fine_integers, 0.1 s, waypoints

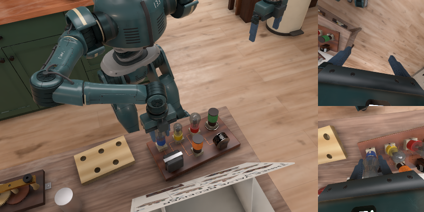R 443 -164 101, 0 -1 -100, 15 99 -1, 42. L 412 328 294, 0 0 -100, 0 100 0, 110. Base. Camera 922 -418 884, -57 31 -76, 55 83 -7
44324,-16430,10083,-2429,-31292,148,4170,41155,32809,29424,0,-31415,0,11000,0,0,0

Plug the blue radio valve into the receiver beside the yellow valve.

44312,-16445,9112,-2556,-31236,201,3181,41092,32727,29410,-1,-31415,-1,11000,-8,1,-2
